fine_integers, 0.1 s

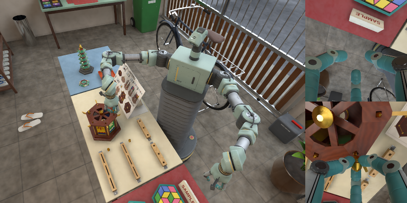R 483 -351 244, -1 1 -100, -80 60 1, 8, tips 0 -11 145, 11 6 145, -11 6 145. L 629 369 305, 0 0 -100, 28 -96 0, 34, tips 0 25 147, 22 -13 147, -21 -13 147. Base. Camera 1066 175 1241, -60 -25 -76, -46 89 7
48264,-35054,24421,14051,-28059,-117,787,0,-1104,14526,1098,622,14544,-1065,583,14549,62863,36861,30523,-31073,-4464,10,3423,0,2534,14705,2170,-1260,14650,-2140,-1275,14680,0,0,0

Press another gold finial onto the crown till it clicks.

48307,-35117,23875,14071,-28098,45,1883,0,1076,13136,-1857,-912,12167,1823,-1073,12264,62852,36866,30536,-31073,-4463,7,3433,0,2543,14704,2198,-1207,14725,-2145,-1290,14675,0,-1,1
